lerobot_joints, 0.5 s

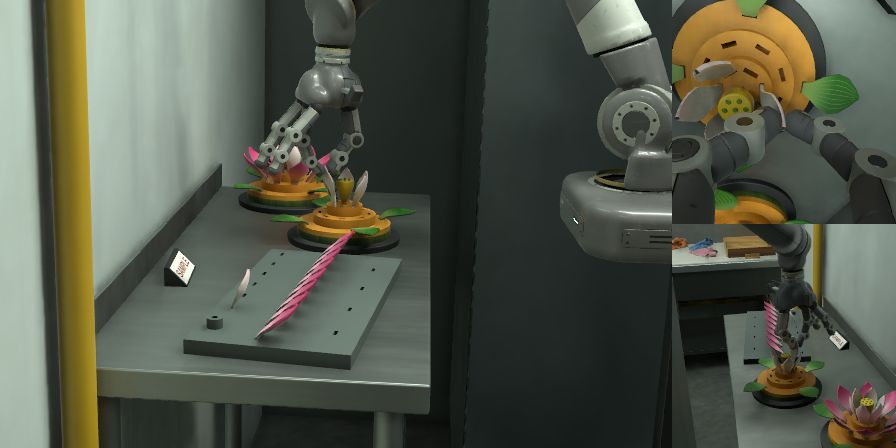R joints 21 21 0 104 -14 62 -65, 558 -178 141, 5 2 -100, 89 44 5, 1, tips 0 -14 176, 30 108 169, 0 10 178, -30 108 169. Torso joints 728. Base. Camera 497 1747 527, 2 -97 -25, -100 -3 2
{"j1.pos": 20.7, "j2.pos": 20.7, "j3.pos": 0.0, "j4.pos": 104.4, "j5.pos": -14.3, "j6.pos": 61.7, "j7.pos": -65.0, "grip.pos": 0, "thumb_x.pos": 0.0, "thumb_y.pos": -13.7, "thumb_z.pos": 175.5, "index_x.pos": 30.3, "index_y.pos": 107.9, "index_z.pos": 169.0, "middle_x.pos": 0.0, "middle_y.pos": 10.3, "middle_z.pos": 177.9, "ring_x.pos": -30.3, "ring_y.pos": 108.1, "ring_z.pos": 169.1, "t1.pos": 727.8, "forward.pos": 0.0, "left.pos": 0.0, "turn_left.pos": 0.0}

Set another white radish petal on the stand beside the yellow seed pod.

{"j1.pos": 20.7, "j2.pos": 21.3, "j3.pos": 0.1, "j4.pos": 104.9, "j5.pos": -13.8, "j6.pos": 60.4, "j7.pos": -64.7, "grip.pos": 0, "thumb_x.pos": 0.0, "thumb_y.pos": -10.4, "thumb_z.pos": 174.5, "index_x.pos": 30.3, "index_y.pos": 107.6, "index_z.pos": 169.2, "middle_x.pos": 0.0, "middle_y.pos": 6.3, "middle_z.pos": 176.3, "ring_x.pos": -30.3, "ring_y.pos": 108.5, "ring_z.pos": 168.8, "t1.pos": 727.8, "forward.pos": 0.0, "left.pos": 0.0, "turn_left.pos": 0.0}
